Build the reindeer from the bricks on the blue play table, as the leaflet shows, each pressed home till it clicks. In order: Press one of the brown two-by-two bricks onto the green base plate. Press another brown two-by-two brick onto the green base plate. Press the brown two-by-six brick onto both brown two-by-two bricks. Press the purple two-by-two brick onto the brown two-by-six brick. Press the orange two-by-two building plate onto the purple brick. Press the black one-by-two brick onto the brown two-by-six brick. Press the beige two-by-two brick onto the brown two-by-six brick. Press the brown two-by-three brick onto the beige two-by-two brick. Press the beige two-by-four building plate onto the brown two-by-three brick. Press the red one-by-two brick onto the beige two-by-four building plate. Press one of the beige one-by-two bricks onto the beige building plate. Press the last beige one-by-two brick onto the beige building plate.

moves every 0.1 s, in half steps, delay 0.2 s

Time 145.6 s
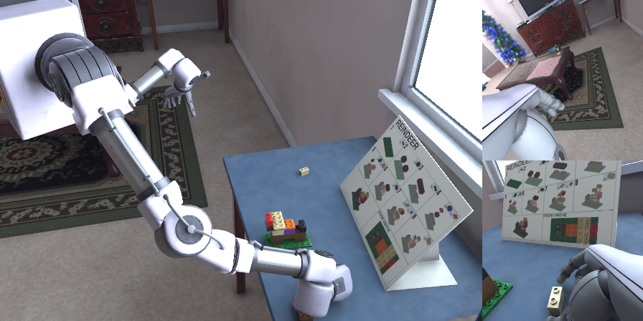C536 R552724436480571567597503526031t515515624i523577625m505544574r489540566l473538559e472644394 L444698609509599508565500424096t515512623i526395624m505394625r484394622l460398603e385664544

R500468500498500516500
R499472504495500526500
R499480504490502535500
R498484503483506540500
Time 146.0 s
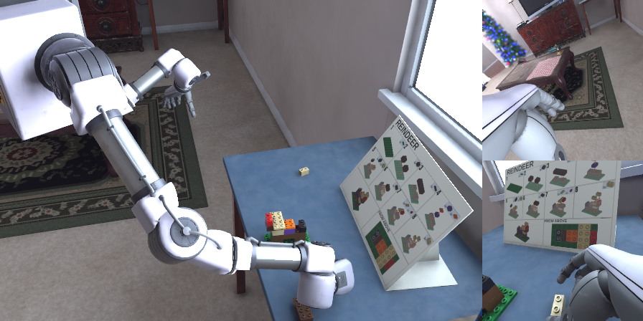C536 R552718436474570566596510526031t515515624i523577625m505544574r489540566l473538559e472641390 L444698609509599508565500424096t515512623i526395624m505394625r484394622l460398603e385664544

R498488503478512543500
R496490505473518540500
R494492505468524536500
R492494504468528531500
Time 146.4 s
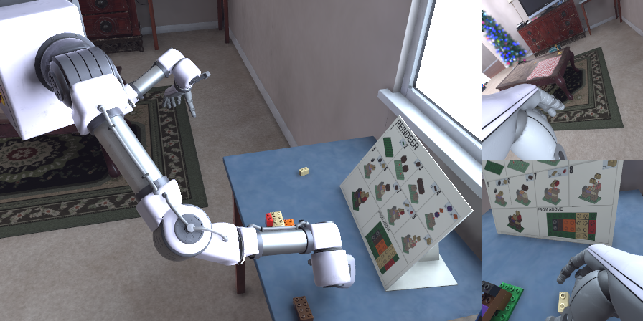C536 R551714437458569559590541516031t515515624i523577625m505544574r489540566l473538559e474642392 L444698609509599508565500424096t515512623i526395624m505394625r484394622l460398603e385664544

R492494504466534522500
R493494502465538514500
R490496503467540508500
R490496503468542504500
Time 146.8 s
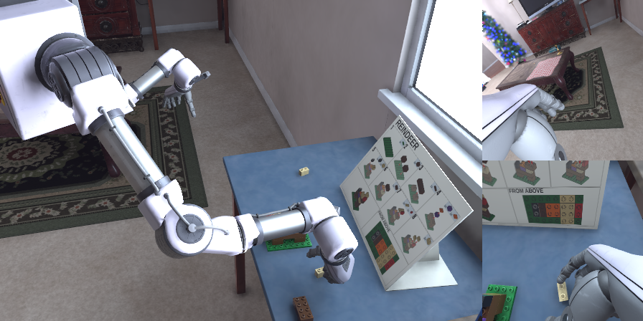C536 R549713437458575551579558479031t515515624i523577625m505544574r489540566l473538559e472645395 L444698609509599508565500424096t515512623i526395624m505394625r484394622l460398603e385664544

R490496503470544498500
R489496505473544490500
R489498505475546484500
R489498505477546481500
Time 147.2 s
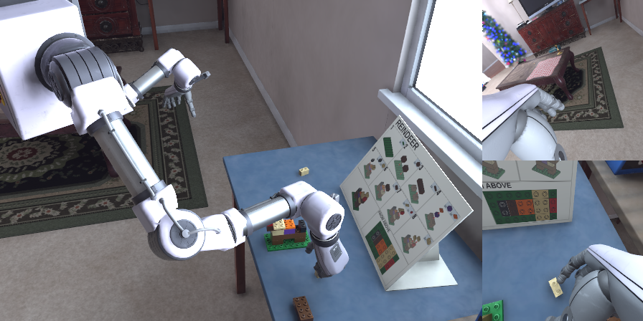C536 R548712437471585545568551448031t515515624i523577625m505544574r489540566l473538559e466651398 L444698609509599508565500424096t515512623i526395624m505394625r484394622l460398603e385664544

R489498505481544479500
R489500505482544474500
R488502503484542471500
R488504503486542468500
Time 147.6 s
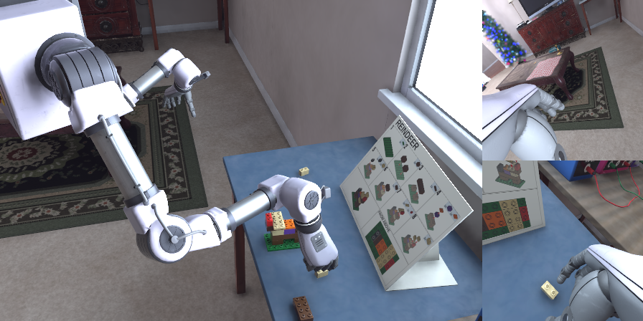C536 R547712438502594534549528418031t515515624i523577625m505544574r489540566l473538559e458659406 L444698609509599508565500424096t515512623i526395624m505394625r484394622l460398603e385664544

R489504505489542467500
R491504506492536467500
R492504504494528471500
R493506502495522476500
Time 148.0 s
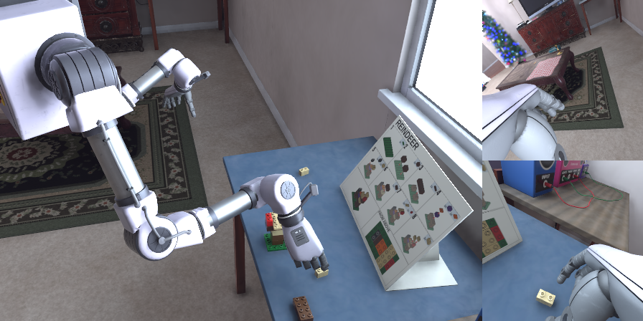C536 R545712438530593523530514406031t515515624i523577625m505544574r489540566l473538559e449665416 L444698609509599508565500424096t515512623i526395624m505394625r484394622l460398603e385664544

R496506502497516483500
R499504502499510492500
hold
R501500498
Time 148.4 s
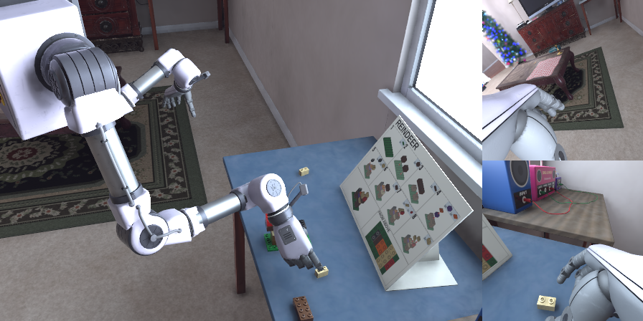C536 R545713438547587514516507402031t515515624i523577625m505544574r489540566l473538559e445668420 L444698609509599508565500424096t515512623i526395624m505394625r484394622l460398603e385664544

hold
hold
R511506498t500503500i500497500
R522512497t500505500i500495500
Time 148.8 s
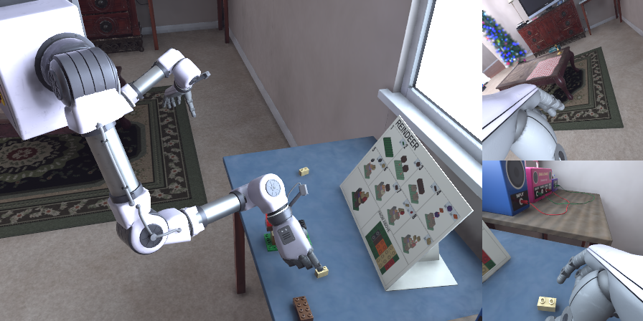C536 R545713438547587514516507402031t515515624i523577625m505544574r489540566l473538559e445668420 L444698609509599508565500424096t515512623i526395624m505394625r484394622l460398603e385664544

R528522496
R521532495t500504500i500496500
R511534498t500504500i500496500
R503530500i500496500
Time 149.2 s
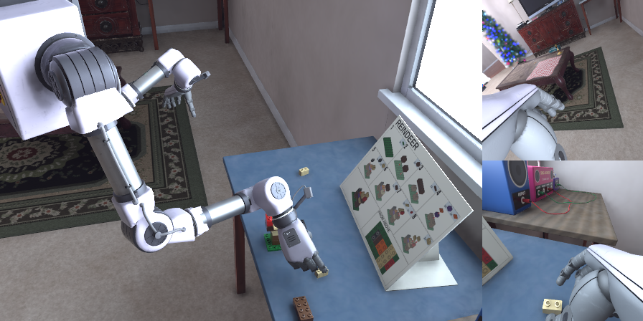C536 R549717438547587514516507402024t515519624i523573625m505544574r489540566l473538559e449667423 L444698609510599508565500424096t515512623i526395624m505394625r484394622l460398603e385664544

R500522500t500504500i500496500
R500514500t500504500i500496500
R500508500t500504500i500496500
Rt500504500i500496500
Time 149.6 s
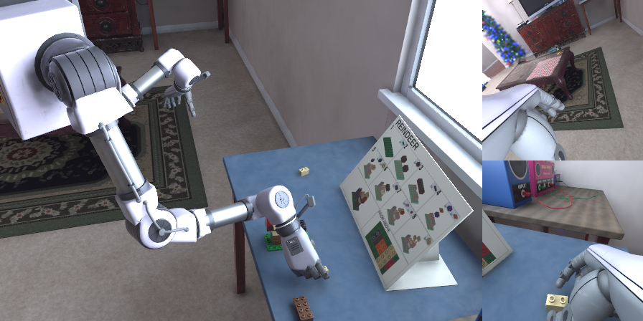C536 R550723437547587514516507402017t515524624i522567625m505544574r489540566l473538559e449667424 L444698609509599508565500424096t515512623i526395624m505394625r484394622l460398603e385664544

Rt500504500i500496500
Rt500504500i500496500
Rt500504500i500496500
Rt500504500i500496500
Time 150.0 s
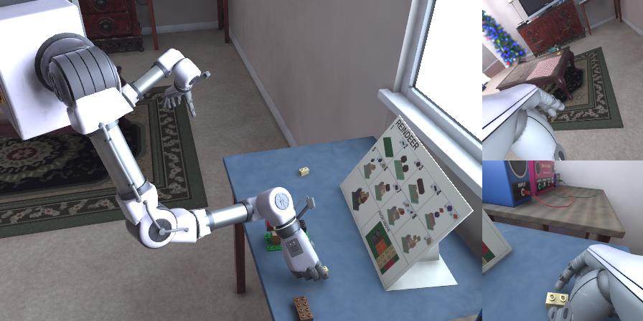C536 R550723437547587514516507402011t515528624i522563625m505544574r489540566l473538559e449667424 L444698609509599508565500424096t515512623i526395624m505394625r484394622l460398603e385664544

Rt500504500i500496500
R500498500t500504500i500496500
R500492500t500503499i500497499
R499484502t501512496i499488495m500500498r500501498l500500498
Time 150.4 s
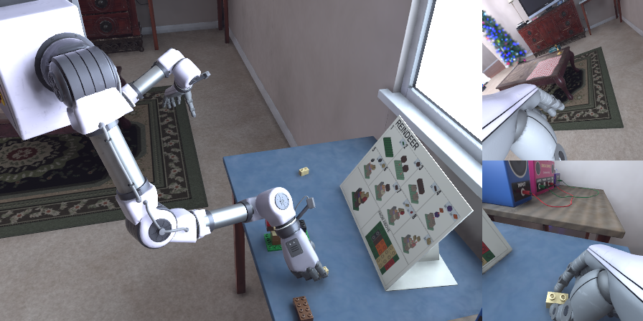C536 R550723437547587514516507402005t515532625i522559626m505544574r489540566l473538559e449667424 L444698609509599508565500424096t515512623i526395624m505394625r484394622l460398603e385664544

R495476506t502520492i498480490m500500497r500500497
R486470512500504500500t503523491i498478490m500500497l500500497
R472460524503510500500m500500497r500500497
R458450536503516500500m500500497r500500497l500500498
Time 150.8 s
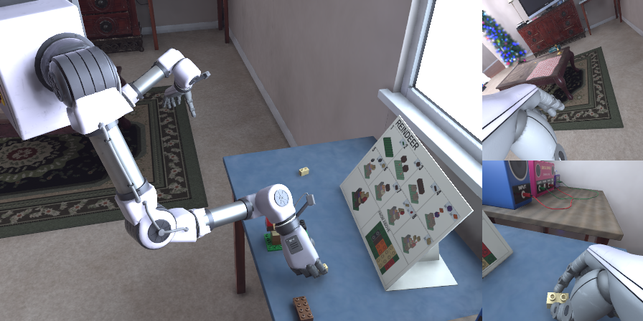C536 R549719438547587514516507402002t513534624i521557625m505544572r489540564l473538558e448667424 L444698609509599508565500424096t515512623i526395624m505394625r484394622l460398603e385664544

R447440548502520501500t506522492i498479490m500500497l500500498
R439432557503522502500m500500497r500500497l500500498
R435430561503524502500
R433436560503524502500t507521492m500500497r500501497l500501498
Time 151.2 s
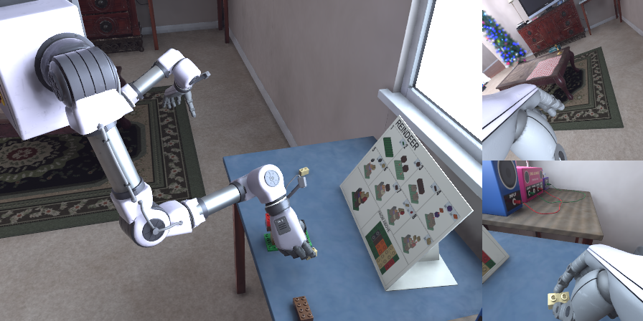C536 R538706448548587509502509400001t512534623i521557625m505544568r489540560l473538555e443670432 L444698609509599508565500424096t515512623i526395624m505394625r484394622l460398603e385664544

R441456553504522501500
R454480543503518500500m500500497r500501498l500501498
R475506524
R490520510
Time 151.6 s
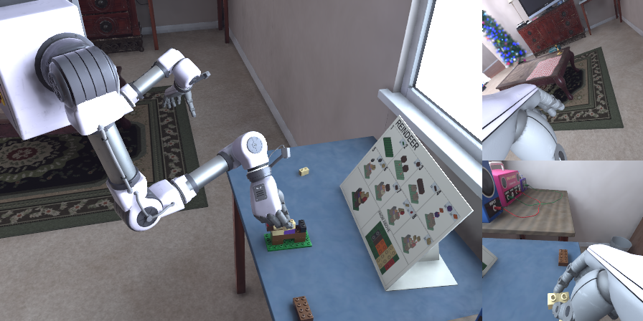C536 R526696458549587504487512402002t513534623i521557625m505544565r488541558l473539553e436670446 L444698609509599508565500424096t515512623i526395624m505394625r484394622l460398603e385664544

R500516500t507522492i498478490m500501499r500501499l500501499
hold
hold
hold
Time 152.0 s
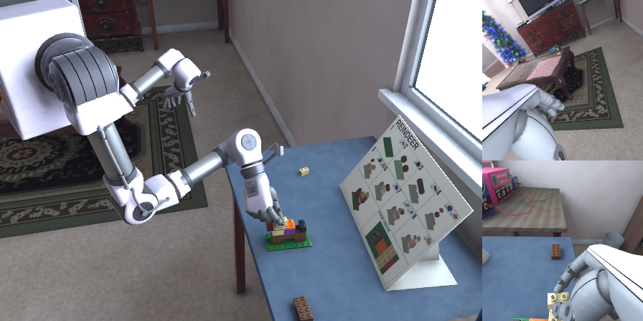C536 R524699460549587503485512402002t513534624i521557625m505544563r488542556l472539552e435670447 L444698609509599508565500424096t515512623i526395624m505394625r484394622l460398603e385664544

R496502502508506503500
R493502502516512505500
R496502499519508504500
R498502496518504503500
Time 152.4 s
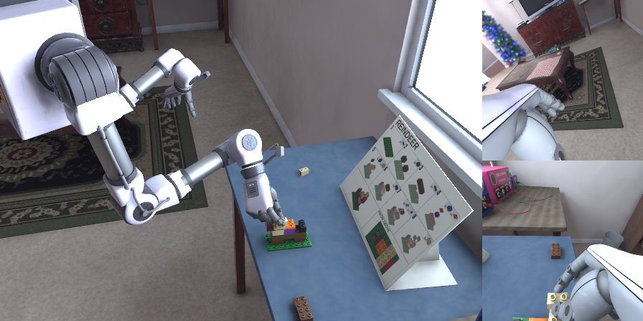C536 R524699460548588505482515403002t514534624i521557625m505545563r488542556l472540551e435670446 L444698609509599508565500424096t515512623i526395624m505394625r484394622l460398603e385664544

R498504496512500501500
R500504500506500502500
R500504503
R501502506500500500500
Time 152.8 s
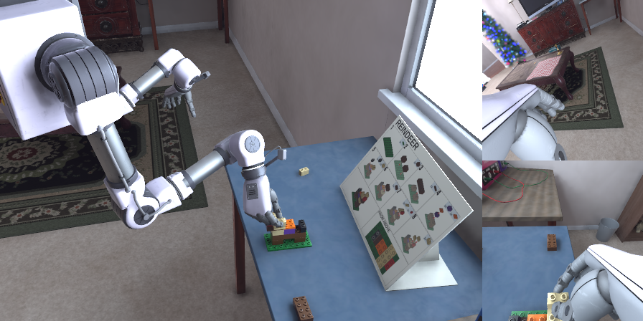C536 R523700460546588513479526406002t514534624i521557625m505545563r488542556l472540551e436671443 L444698609509599508565500424096t515512623i526395624m505394625r484394622l460398603e385664544

R501502506496500499500t507522492i498478489r500501500l500501499
R501500506491500498500
R498502506487500498500
R495502504484500498500
